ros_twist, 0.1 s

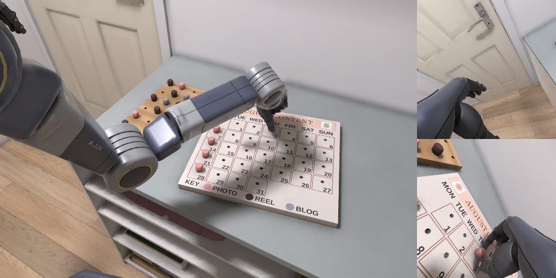R 548 -497 805, 5 -29 -96, 99 15 0, 11, tips 15 28 124, 15 62 126, 7 45 63, -10 42 56, -22 41 51. L 515 207 1006, 0 0 -100, -100 0 0, 96, tips 15 12 123, 21 -106 124, 4 -106 125, -13 -107 122, -28 -104 102. Base. Camera -80 -486 1353, 69 18 -70, 23 -97 -3

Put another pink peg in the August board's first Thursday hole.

right_twist: {linear: {x: 0.041, y: 0.086, z: 0.077}, angular: {x: 0.01, y: 0.00, z: -0.05}}
right_gripper: {position: 0.023}
right_thumb: {thumb_x: 0.000, thumb_y: -0.020, thumb_z: 0.000}
right_index: {index_x: -0.001, index_y: 0.038, index_z: 0.000}
right_middle: {middle_x: 0.000, middle_y: -0.005, middle_z: 0.020}
right_ring: {ring_x: 0.000, ring_y: -0.005, ring_z: 0.016}
right_little: {little_x: -0.002, little_y: -0.005, little_z: 0.015}
left_twist: {linear: {x: 0.000, y: 0.000, z: 0.000}, angular: {x: 0.00, y: 0.00, z: 0.00}}
left_gripper: {position: 0.096}
left_thumb: {thumb_x: 0.000, thumb_y: 0.000, thumb_z: 0.000}
left_index: {index_x: 0.000, index_y: 0.000, index_z: 0.000}
left_middle: {middle_x: 0.000, middle_y: 0.000, middle_z: 0.000}
left_ring: {ring_x: 0.000, ring_y: 0.000, ring_z: 0.000}
left_little: {little_x: 0.000, little_y: 0.000, little_z: 0.000}
cmd_vel: {linear: {x: 0.000, y: 0.000}, angular: {z: 0.00}}
